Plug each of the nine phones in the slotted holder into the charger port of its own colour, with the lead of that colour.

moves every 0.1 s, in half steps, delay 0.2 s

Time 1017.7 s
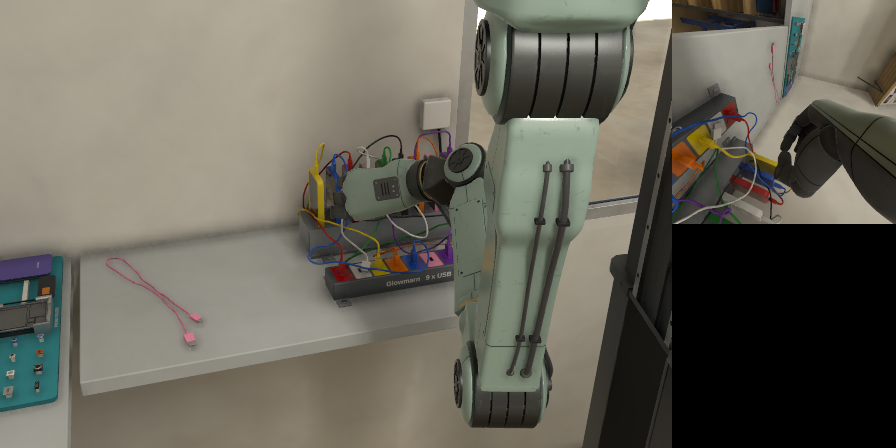C528 R508650545478546586404504473000t522546628i525565631m508552590r486548579e548651427

R482530527t500492500
R481540534
R481544537t501499500
R484538536
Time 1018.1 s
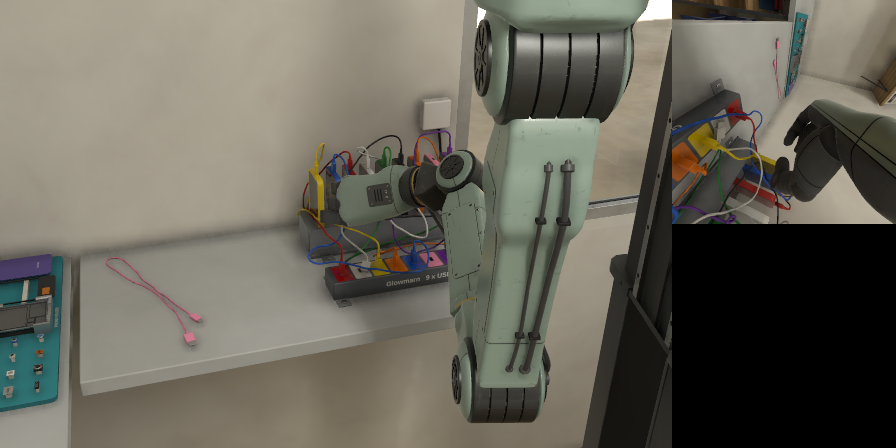C528 R505656550478546586404504473012t522534629i523579631m508552590r486548579e548651429

R488530532
R492520525t500501500
R497512516
R499506507
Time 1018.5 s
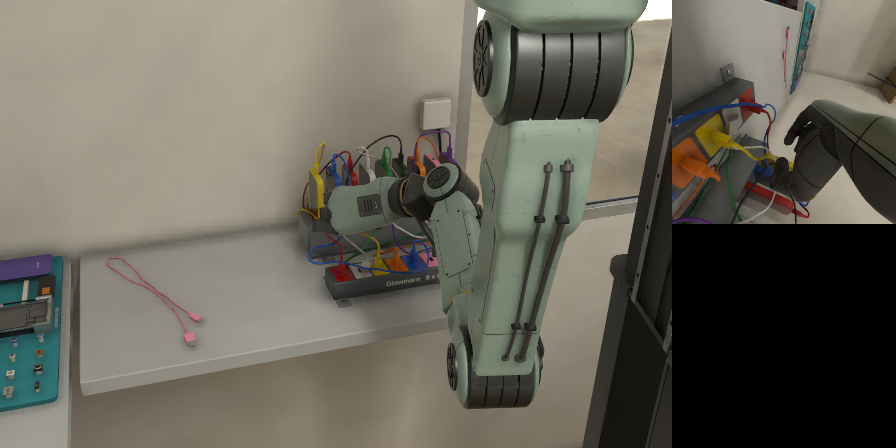C528 R501664557478546586404504473013t523534629i523579631m508552590r486548579e547650434

hold
hold
hold
R499502504
R498502511
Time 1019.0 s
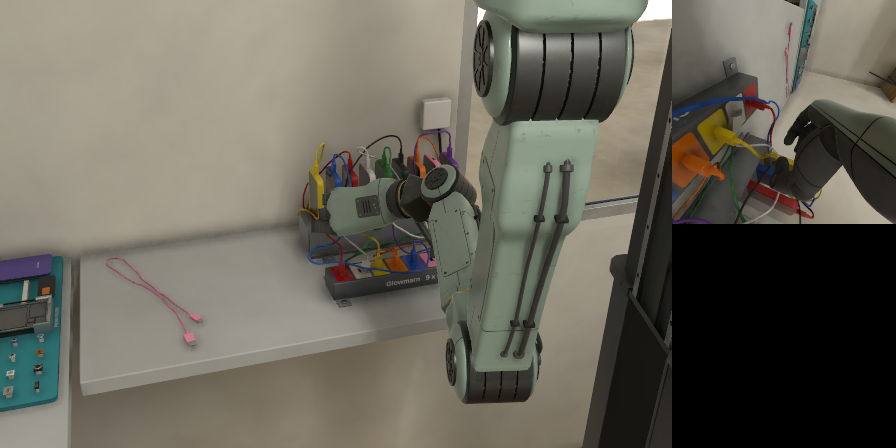C528 R501665559478546586404504473012t522535629i523579631m508552590r486548579e547650436

R497504519
R496506523
R497506519
R499502513
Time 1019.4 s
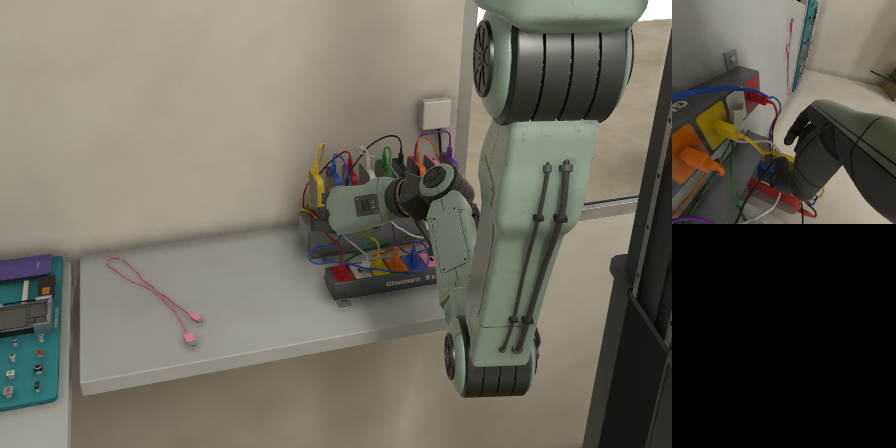C528 R501666562478546586404504473012t522535629i523579631m508552590r486548579e547649438

R500500506
hold
R499500499
hold
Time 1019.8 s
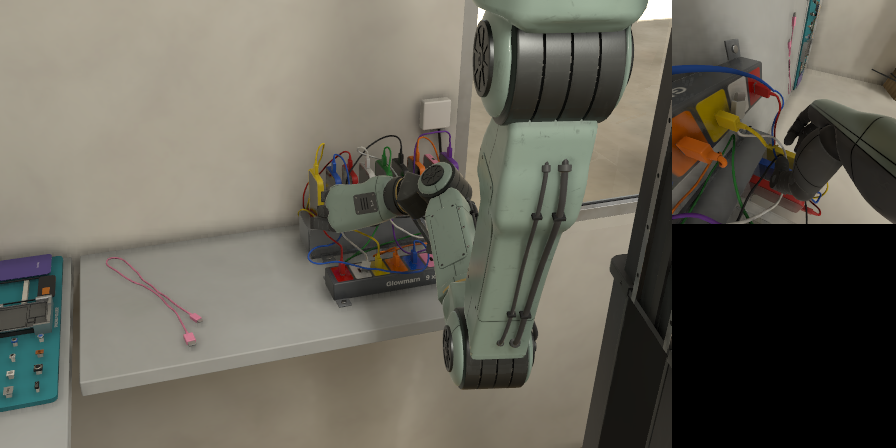C528 R500666565478546586404504473012t522535629i523579631m508552590r486548579e546648441

Rt500501500i500499500
Rt500504500i501496500
hold
Ri501496500
Rt500502500i500496500
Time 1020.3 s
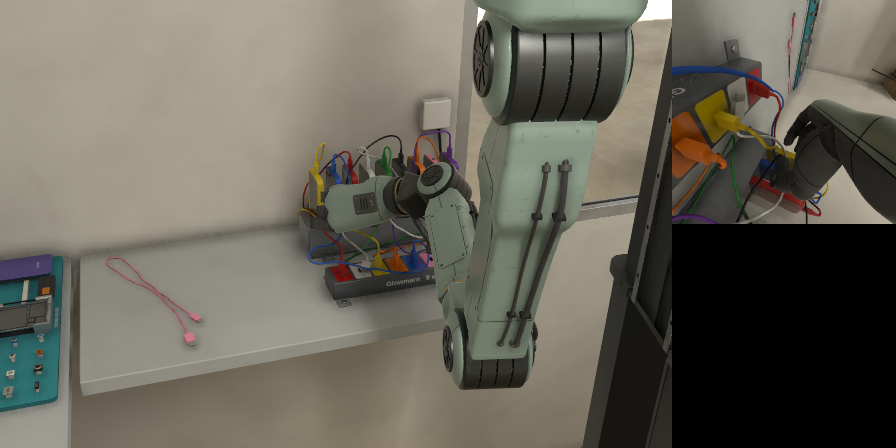C528 R500666564478546586404504473009t522537629i524577631m508552590r486548579e546648441

Ri500496500
Rt500501500i500496500
Rt499502500i500496500
Rt499503500i500496500
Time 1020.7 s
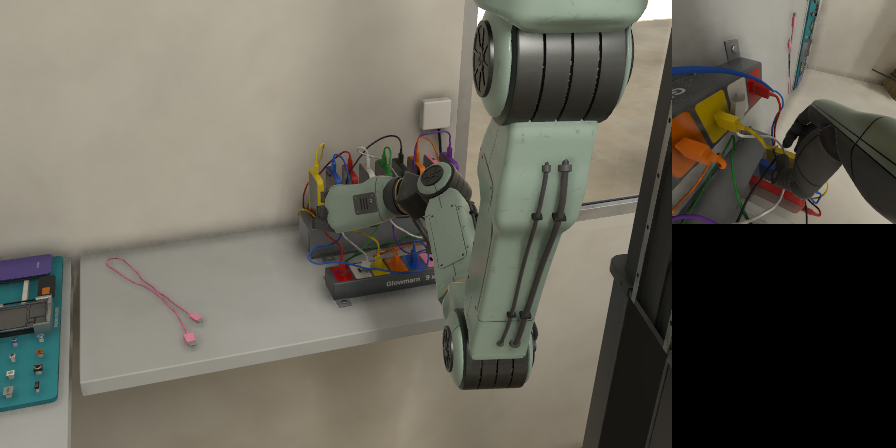C528 R500666564478546586404504473004t523539629i524573631m508552590r486548579e546648441

Rt500504500i501496500
Rt500504500i500496500
Rt500504500i500495500
Rt500504500i500495500
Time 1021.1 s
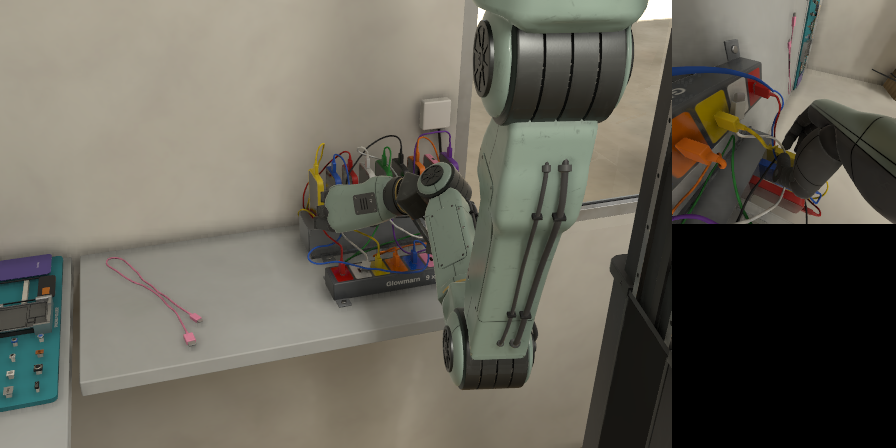C528 R500666564478546586404504473000t522543629i525568631m508552589r486548579e546648441

Rt500504499i501495499
Rt500505499i501494498
Rt500505499
Rt500501499i500499499
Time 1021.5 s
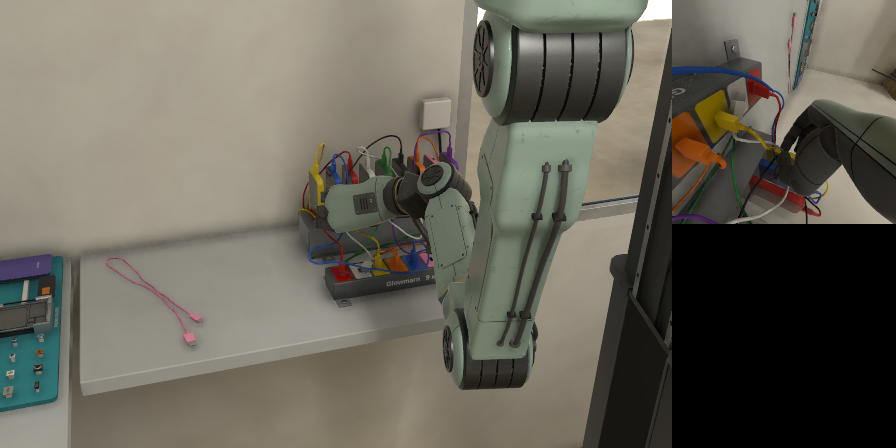C528 R500666564478546586404504473000t522546629i525564632m508552589r486548579e546648441

Rt502512493i502488493m500500498r500500499
Rt504523485i505478484m500500496r500500496
Rt506530478i506472477
Rt505528480m500500496r500500496
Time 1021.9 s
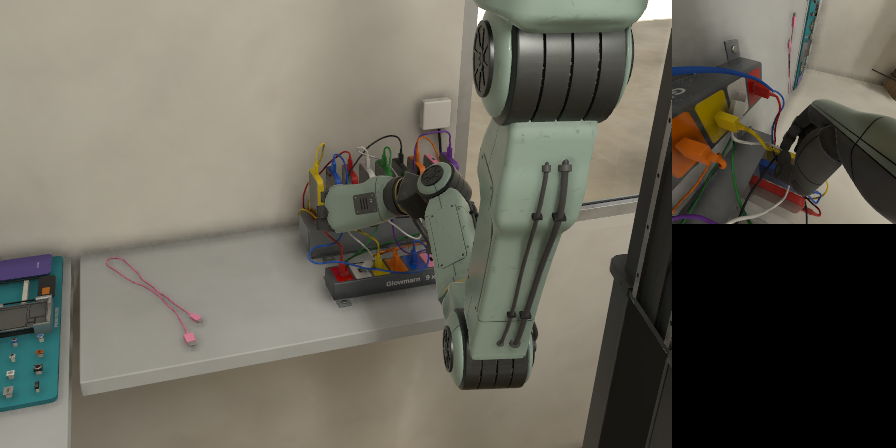C528 R500666564478546586404504473000t523548629i527562631m508552589r486548579e546648441

Rm500500496r500500497
Rr500500497
Rm500500496r500501497
Rm500500496r500501497
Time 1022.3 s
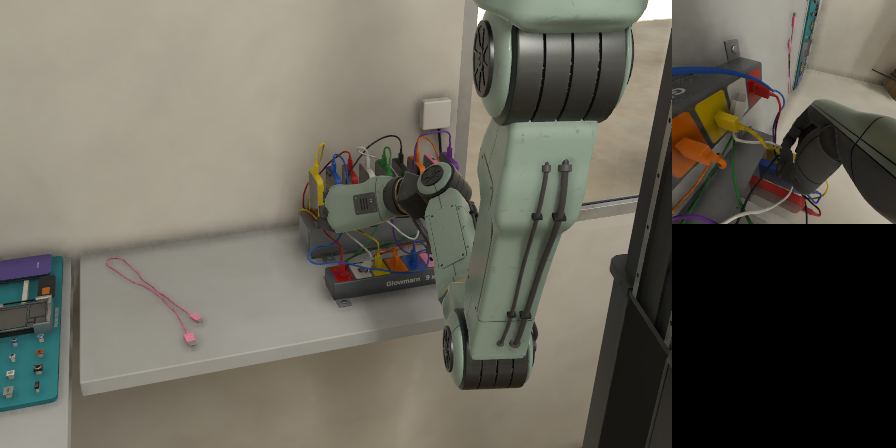C528 R500666564478546586404504473000t521550627i526560630m508552583r486548574e546648441

Rr500501497
Rm500500497r500501497
Rm500501497r500501497
Rr500501498
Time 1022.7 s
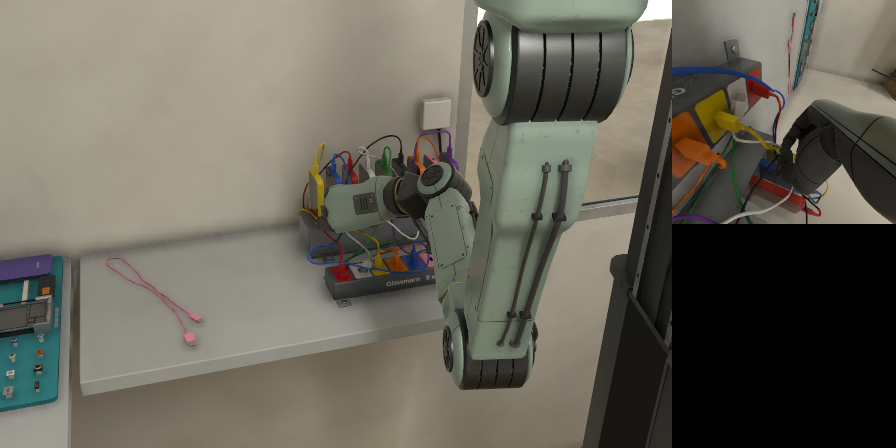C528 R500666564478546586404504473000t521550627i526560630m508552579r486549570e546648441

Rm500501498r500502499
R500498500
R500492500r500501499
R500484500
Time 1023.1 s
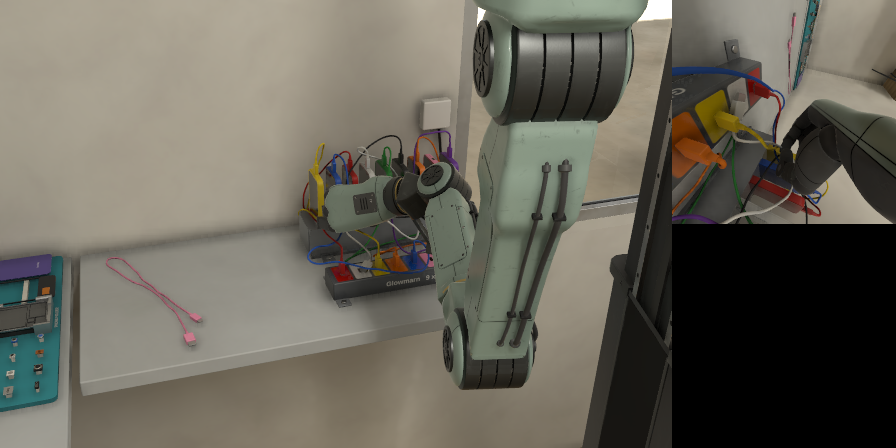C528 R500666564478546586404504473000t521550627i526560630m508554576r486551568e546648441

R496476499
R494472498
R496482499
hold
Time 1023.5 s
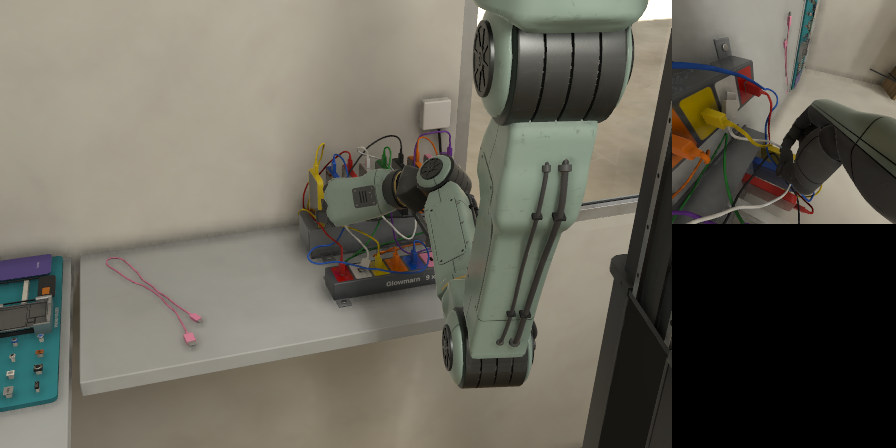C528 R500662564478546586404504473000t521550627i526560630m508554576r486552567e546648442

hold
hold
R499494499
R497488500
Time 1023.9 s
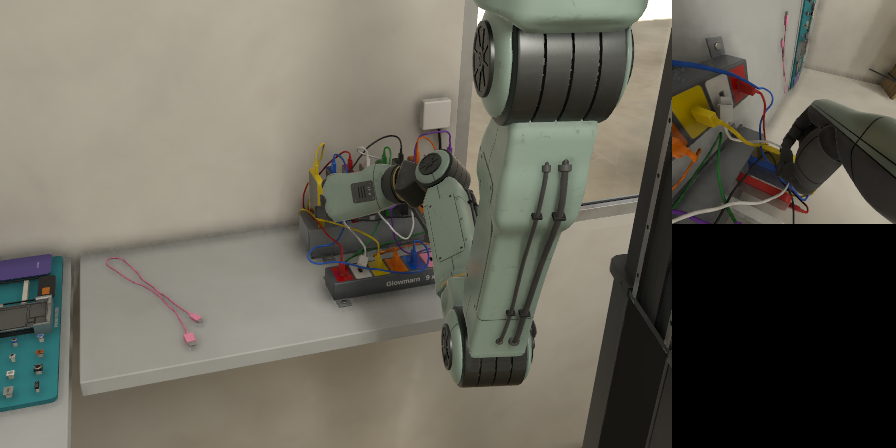C528 R499661564478546586404504473000t521550627i526560630m508554576r486552567e546648442

R494478500
R493468502
R490456502
R487446502
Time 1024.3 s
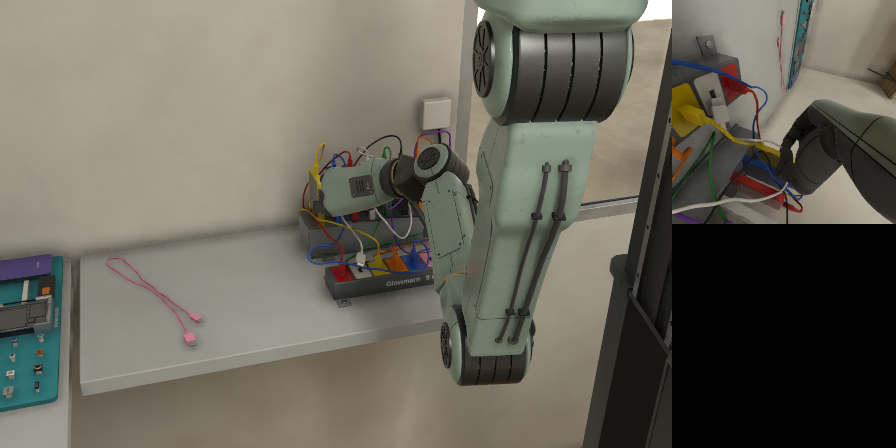C528 R498657564478546586404504473000t521550627i526560630m508554576r486552567e546648443

R484440499497500500500
R484440497493502502500
R483444495485504505500
R481450494478506507500
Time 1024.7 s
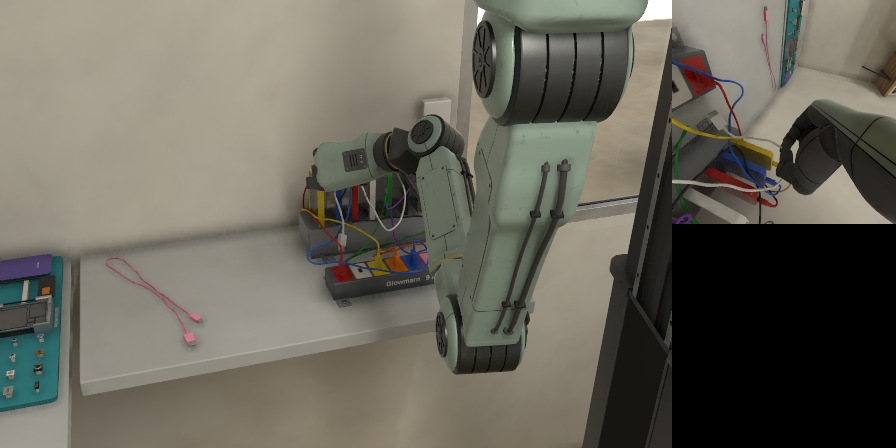C528 R495645564478547585404503473000t521550627i526560630m508554576r486552567e545647447

R480456493468510509500
R477464490460512512500
R475470489455514514500
R472476489451516516500
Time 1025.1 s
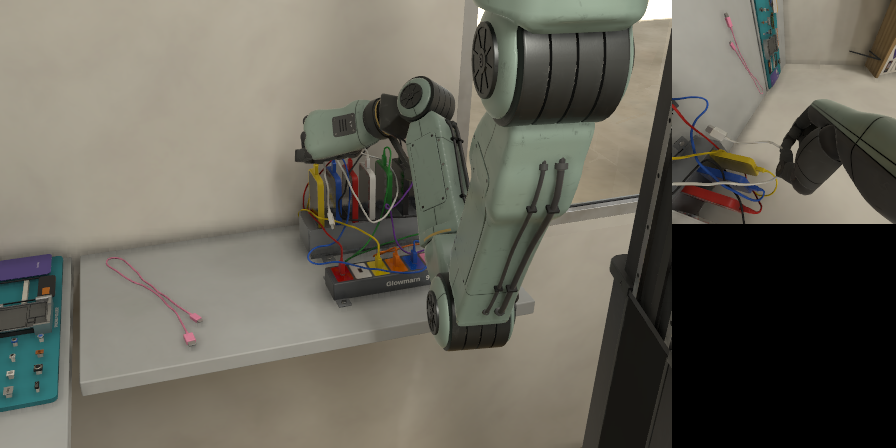C528 R491635562480563575402493480000t521550627i526561630m508554576r486552567e543644455

R471482488450516514500
R471490488450514514500
R469500486451514516500
R468506485451516516500
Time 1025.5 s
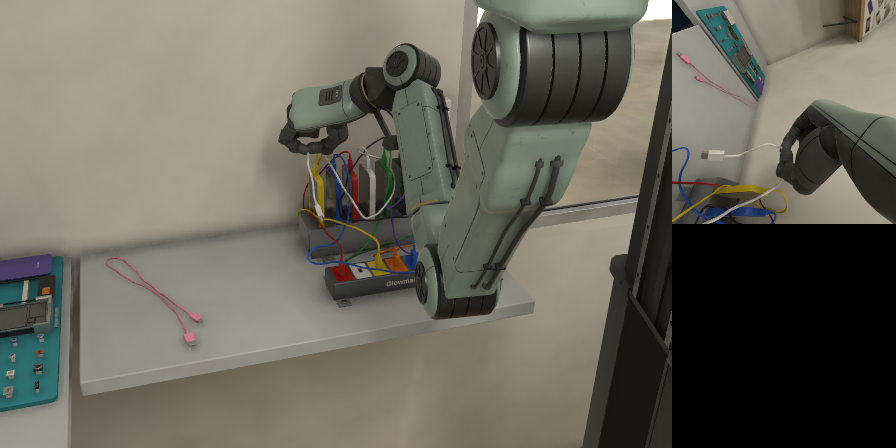C528 R485631558479584550403477498000t521550627i526560630m508554576r486552567e539638465

R468508485451516516500
R468512485451514516500
R468514485451514516500
R468514485451516516500
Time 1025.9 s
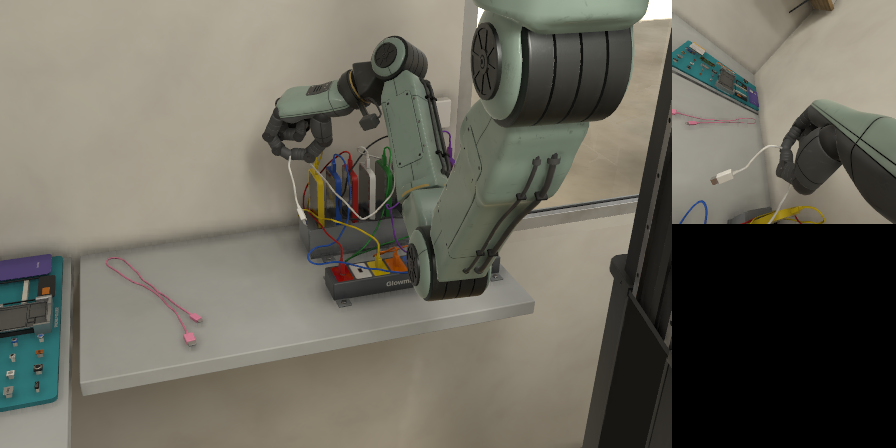C528 R478633554473594519407469519000t521550627i526560630m508554576r486552567e537635471

R466514484451516516500
R466516484451516516500
R471520485451516516500
R472522486451514516500
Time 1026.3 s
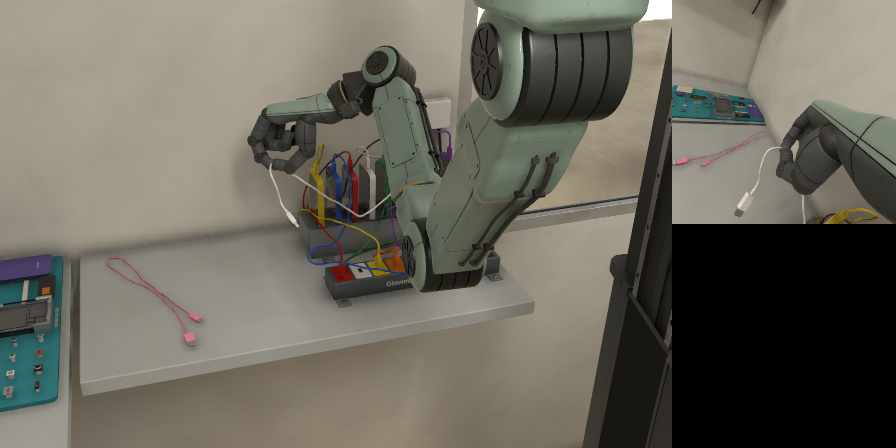C528 R470637549462591486414470542000t521550627i526560630m508554576r486552567e536633473

R472524486451514516500
R471526488451516516500
R474528487453516514500
R477528487455514514500
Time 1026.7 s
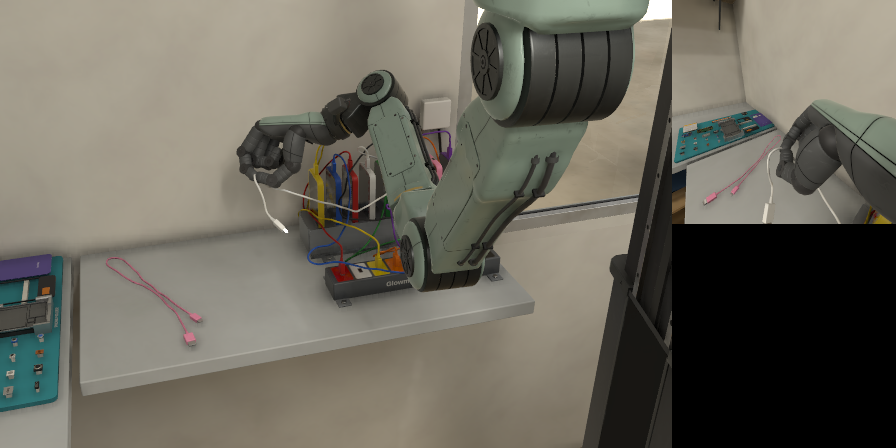C528 R462641545449575459423481561000t521550627i526560630m508554576r486552567e535633474

R480524490462512512500
R484520491471510509500
R488514492479508505500
R494508495486506504500
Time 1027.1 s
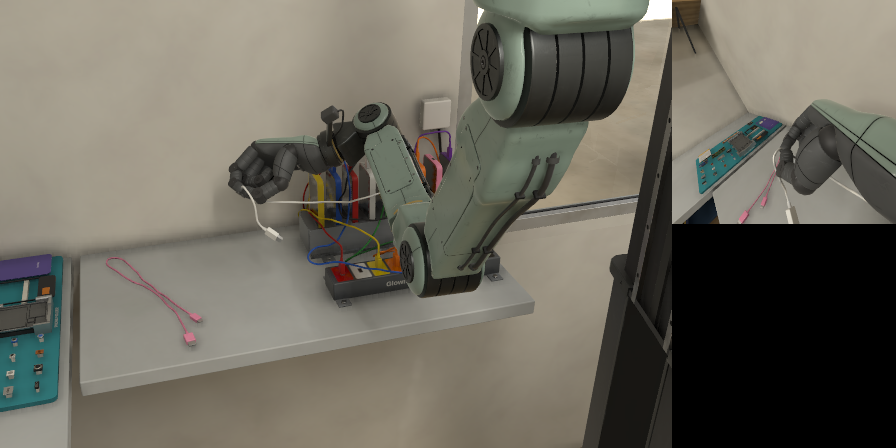C528 R457646542437554443431495572000t521550627i526560630m508554576r486552567e535634472

R497502497
hold
hold
hold
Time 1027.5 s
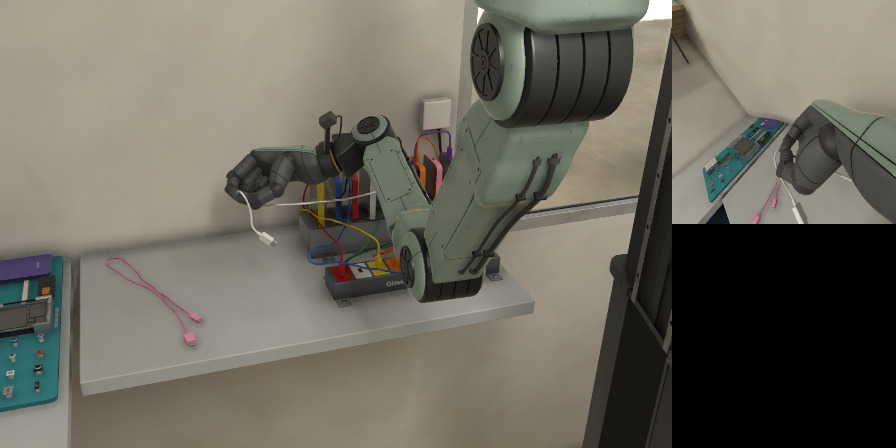C528 R455647541434547441434500575000t521550627i526560630m508554576r486552567e535635470

R500500500
hold
hold
hold
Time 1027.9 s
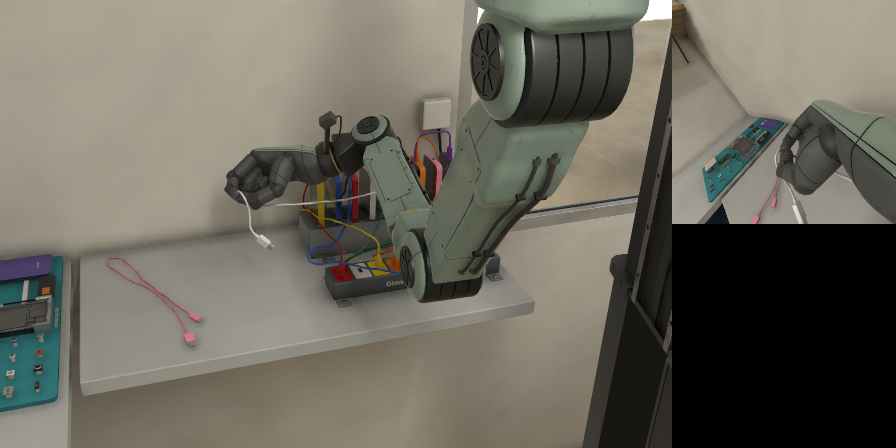C528 R455647541434547441434500575000t520550627i526560630m508554576r486552567e535635470

hold
hold
hold
hold
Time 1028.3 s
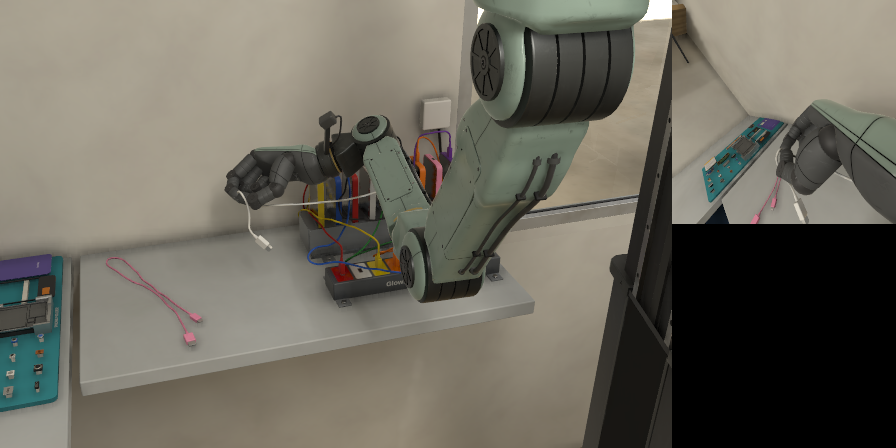C528 R455647541434547441434500575000t520550627i526560630m508554576r486552567e535635470

hold
hold
hold
hold
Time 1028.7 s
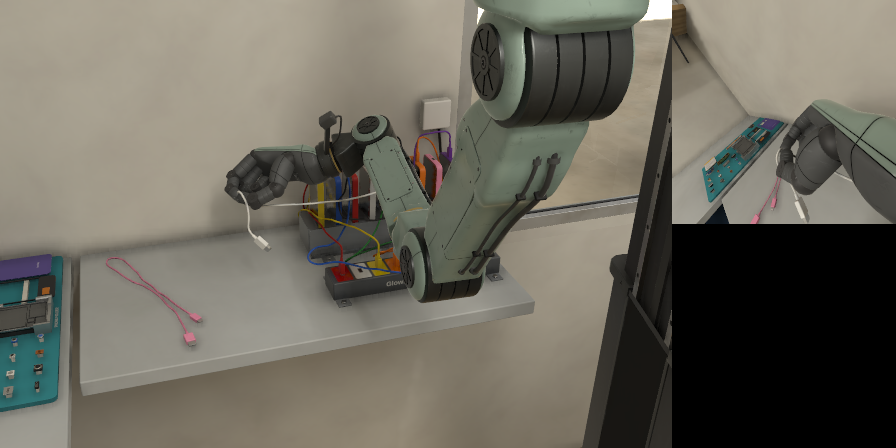C528 R455647541434547441434500575000t520550627i526560630m508554576r486552567e535635470

hold
hold
hold
hold
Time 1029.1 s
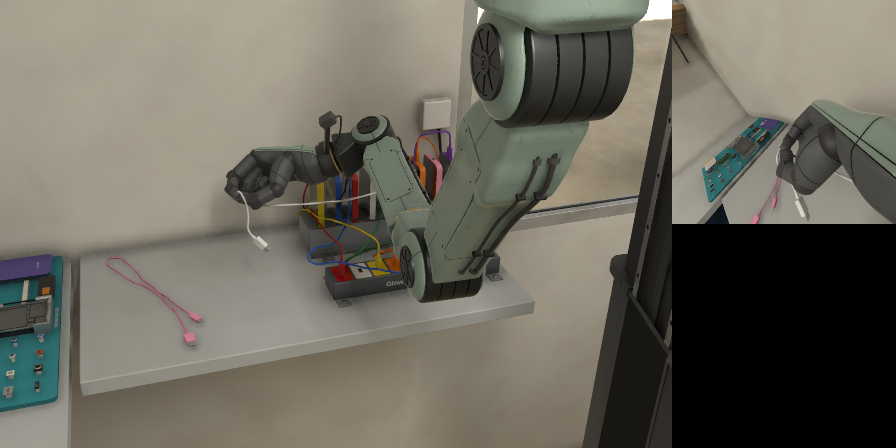C528 R455647541434547441434500575000t520550627i526560630m508554576r486552567e535635470

hold
hold
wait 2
R500500500502502494500
R497502500508504488500
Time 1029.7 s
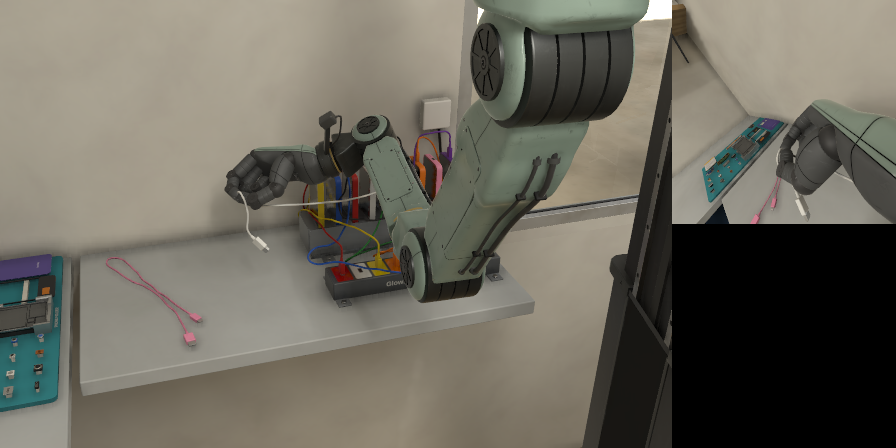C528 R455647541434547441434500575000t520550627i526560630m508554576r486552567e535635470

R496504499514506481500
R494506500521508470500
R492508500527510460500
R492510500533512454500
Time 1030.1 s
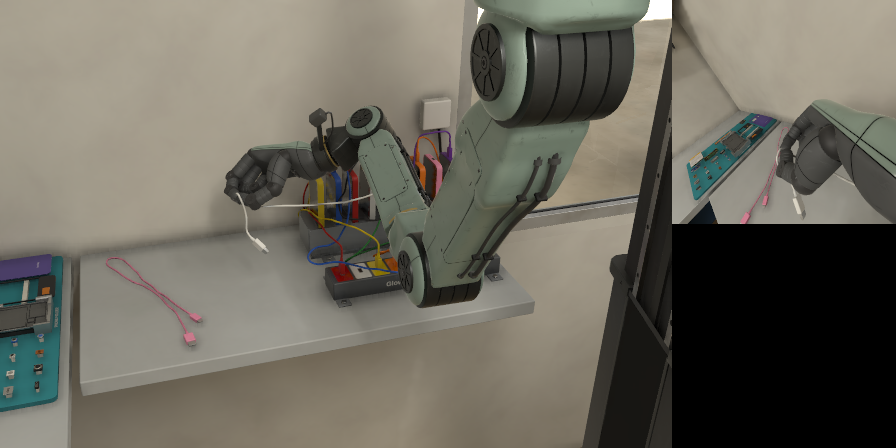C528 R455649541438559448437502577000t520550627i526560630m508554576r486552567e534636469

R490512502534514453500
R490516502533514454500
R490526502530516457500
R490540502526518459500
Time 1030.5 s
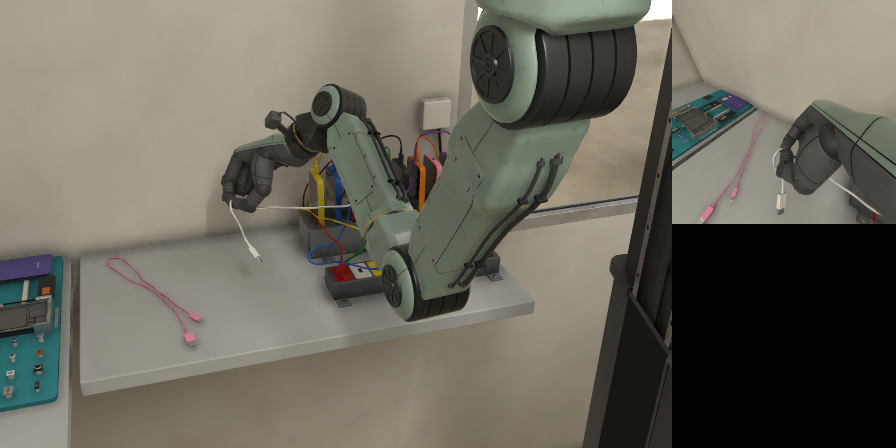C528 R454652543460587471446503584000t520550627i526560630m508554576r486552567e529637464

R496552504521518468500
R503562505516516476500
R512570508509514484500
R519572509505514491500
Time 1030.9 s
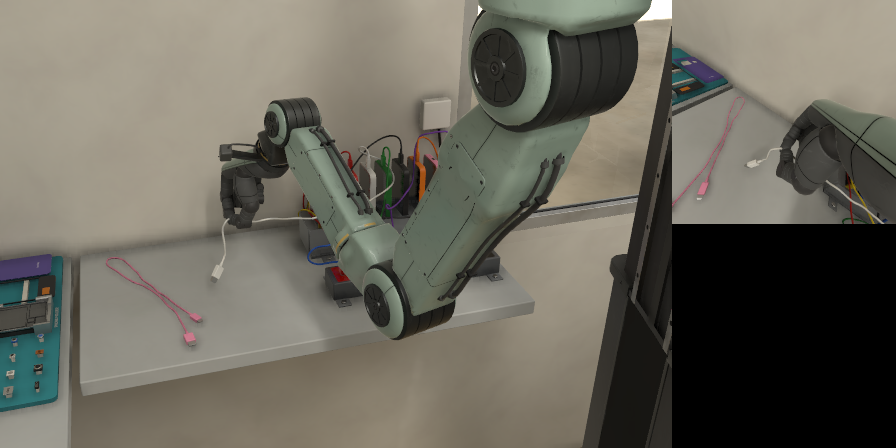C528 R454662545483598491458501591000t520550627i526560630m508554576r486552567e523639458

R528568511501512496500
R532560512501508499500
R533550514501506499500
R533546511500506500500
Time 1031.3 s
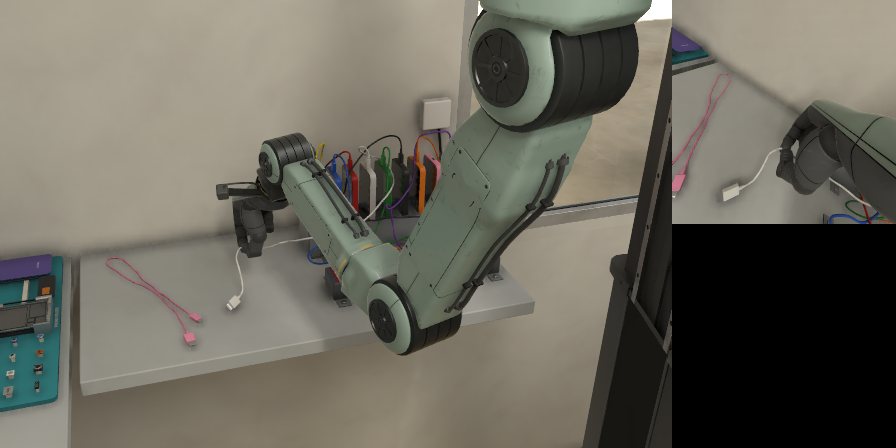C528 R459677547489599495467501594000t520550627i526560630m508554576r486552567e524642453

R528534511
R523526507501504501500
R517518505
R511512502
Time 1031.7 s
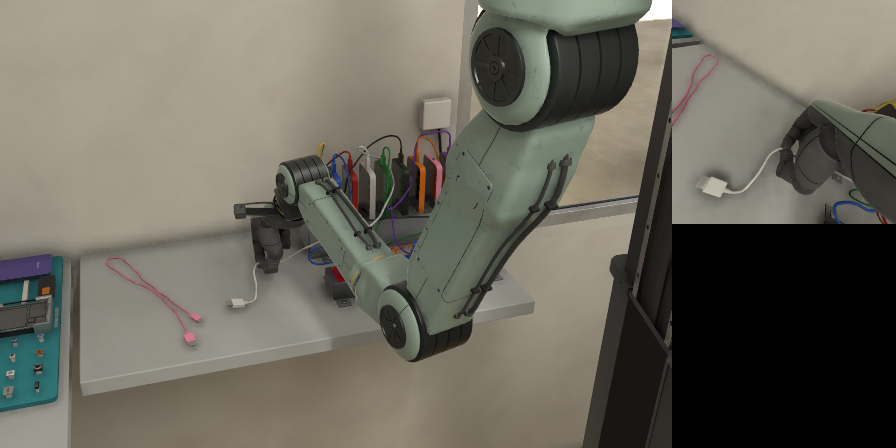C528 R466686550488599496470500595000t520550627i526560630m508554576r486552567e528643451

R503504503
hold
R500500500
hold
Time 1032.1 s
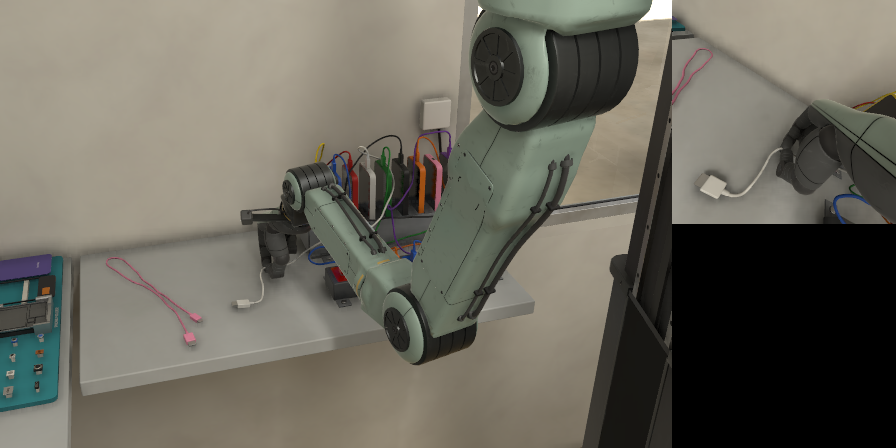C528 R468689551488599496471500596000t520550627i526560630m508554576r486552567e529644450

hold
hold
hold
hold
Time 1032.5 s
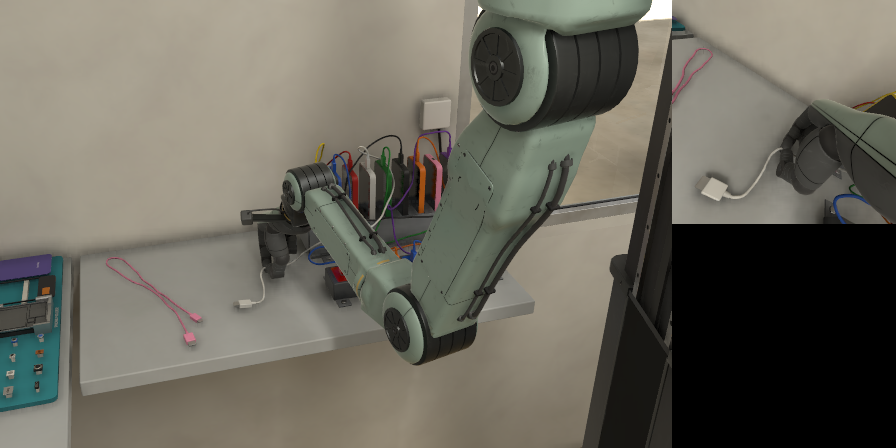C528 R468689551488599496471500596000t520550627i526560630m508554576r486552567e529644450

Rt507525483i506476481m500500501r500500501
Rt504513492i502489491m500500502r500498505
Rt502496499i499506498m500499509r500497509
R500498500t502489502i498513501m500497511r500499508
R500496500t502487502i498514501m500498510r500499507
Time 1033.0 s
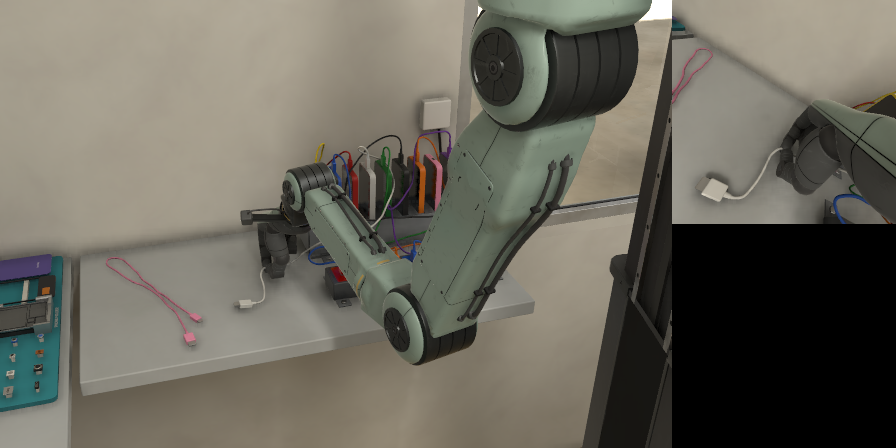C528 R468689551488599496471500596000t520550627i526561630m508554576r486551568e529644450

R500494497t502488503i498512502m500500506r500499505
R500486492t500496501i499504501m500501502
R499478483499502499500i500499500m500501501
R495470463499506499500t499502500m500501501
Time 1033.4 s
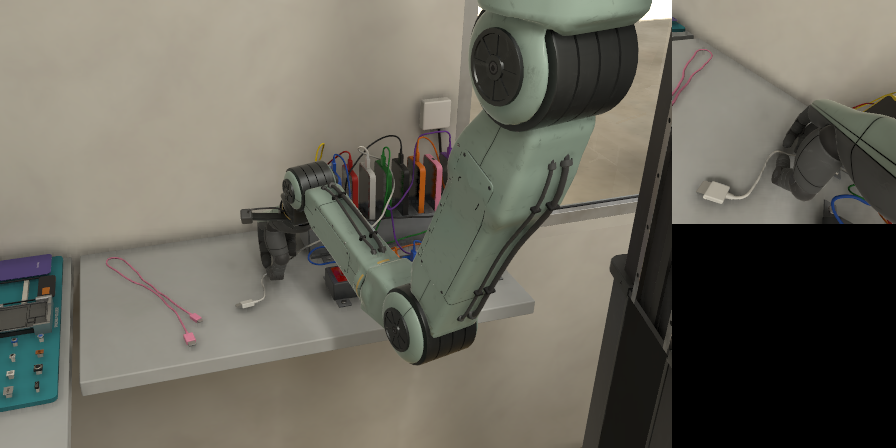C528 R468688550488599497471500596006t523538628i524575630m508551588r487549578e529644450

R493468445500508500500
R495476434500508500500t500501500
R493484432500508500500
R494496444500506500500
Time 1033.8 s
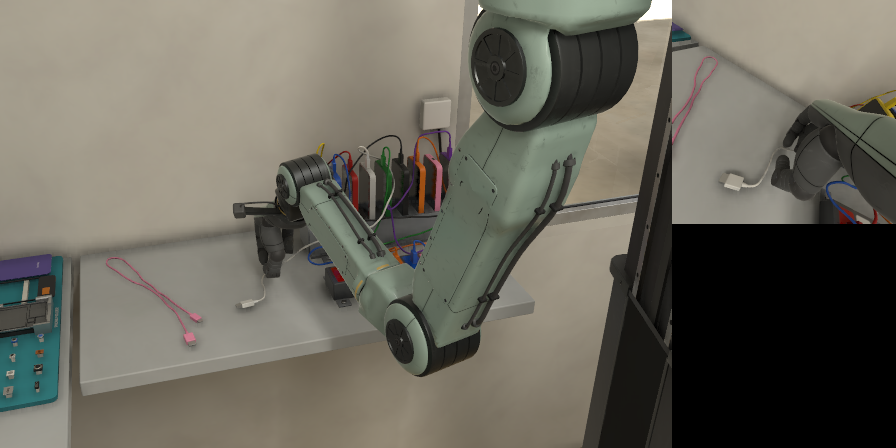C528 R467682543488599497475500597006t522538629i524575631m508552589r487548580e530646445

R496506459499504499500
R497512479
R498512493
hold
